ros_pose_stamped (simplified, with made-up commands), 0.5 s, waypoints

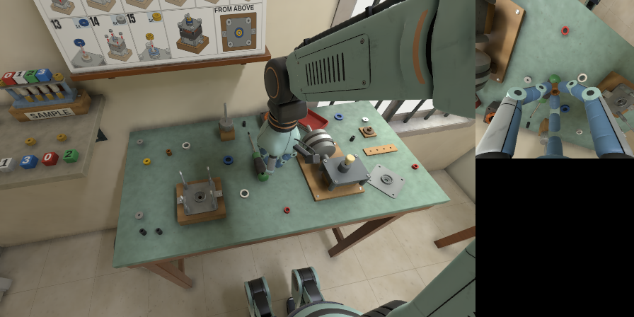R 350 44 103, 0 0 -100, 1 100 0, 13, tips 0 -14 147, 13 7 147, -13 7 147. Base. Camera 54 196 571, 57 -12 -81, -20 -98 0
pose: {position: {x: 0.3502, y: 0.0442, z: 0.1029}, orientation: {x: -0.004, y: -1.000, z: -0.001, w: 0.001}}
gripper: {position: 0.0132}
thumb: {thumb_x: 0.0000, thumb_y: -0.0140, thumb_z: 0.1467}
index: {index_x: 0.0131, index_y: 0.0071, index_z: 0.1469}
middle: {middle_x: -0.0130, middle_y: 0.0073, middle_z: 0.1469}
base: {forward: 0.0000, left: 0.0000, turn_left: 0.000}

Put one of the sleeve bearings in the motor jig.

pose: {position: {x: 0.3307, y: 0.2246, z: 0.1659}, orientation: {x: -0.005, y: -1.000, z: -0.021, w: 0.001}}
gripper: {position: 0.0000}
thumb: {thumb_x: 0.0000, thumb_y: -0.0121, thumb_z: 0.1463}
index: {index_x: 0.0103, index_y: 0.0053, index_z: 0.1452}
middle: {middle_x: -0.0104, middle_y: 0.0054, middle_z: 0.1452}
